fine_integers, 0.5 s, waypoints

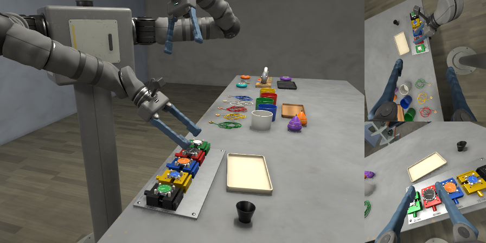R 569 90 82, 66 47 -59, 46 -87 -19, 57. L 372 205 324, 37 -23 -90, -91 -27 -30, 124. Camera 1159 -356 388, -77 55 -33, 58 81 0
56924,8975,8239,-24572,-4899,-11607,5715,37203,20488,32395,-23685,18681,-6859,12400

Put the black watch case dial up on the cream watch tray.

57223,9093,7749,-24472,-7933,-12497,5715,37204,20483,32394,-23686,18685,-6870,12400
